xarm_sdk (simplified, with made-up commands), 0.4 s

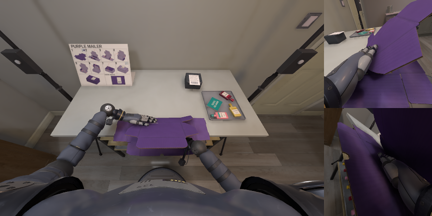R 362 -30 245, 22 33 -92, 59 70 40, 30, tips 56 104 75, 27 144 97, 5 154 102, -17 145 97, -39 123 85. L 391 124 308, -41 -35 -84, -33 92 -21, 30, tips 55 -105 74, 26 -145 95, 4 -154 101, -18 -145 98, -40 -121 88. Base. Head 0 54. Camera 121 0 919, 58 0 -81, 0 -100 0
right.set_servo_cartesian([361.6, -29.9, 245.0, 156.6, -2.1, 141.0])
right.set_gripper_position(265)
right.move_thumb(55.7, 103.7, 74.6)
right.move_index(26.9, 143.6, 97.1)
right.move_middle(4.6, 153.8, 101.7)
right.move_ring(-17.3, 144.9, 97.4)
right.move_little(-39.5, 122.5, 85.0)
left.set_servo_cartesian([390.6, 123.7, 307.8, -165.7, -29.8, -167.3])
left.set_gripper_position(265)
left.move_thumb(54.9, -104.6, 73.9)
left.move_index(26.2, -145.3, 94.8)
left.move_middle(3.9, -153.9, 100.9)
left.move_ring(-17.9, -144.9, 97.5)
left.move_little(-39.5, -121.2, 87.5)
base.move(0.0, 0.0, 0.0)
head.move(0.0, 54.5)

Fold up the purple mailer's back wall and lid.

right.set_servo_cartesian([359.0, -31.5, 233.1, 160.0, -3.0, 141.0])
right.set_gripper_position(132)
right.move_thumb(55.5, 103.4, 75.1)
right.move_index(25.9, 143.6, 97.1)
right.move_middle(2.7, 144.5, 111.4)
right.move_ring(-17.3, 135.0, 107.8)
right.move_little(-39.9, 123.0, 84.4)
left.set_servo_cartesian([400.1, 135.6, 326.1, -170.3, -40.2, -164.5])
left.set_gripper_position(245)
left.move_thumb(55.1, -103.9, 74.3)
left.move_index(28.1, -139.9, 100.2)
left.move_middle(5.7, -151.2, 104.1)
left.move_ring(-17.9, -144.7, 97.7)
left.move_little(-40.1, -123.0, 85.0)
head.move(-0.1, 54.4)
